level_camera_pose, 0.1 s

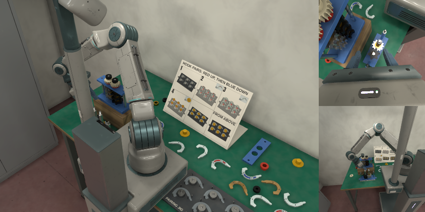R -329 963 1136, 49 87 -10, -19 -1 -98, 64. Base. Camera 1971, -1 66 75, 100 1 0
R418741534549587490481499402064 B500500500

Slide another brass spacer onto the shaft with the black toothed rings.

R416728543551586495491500400064
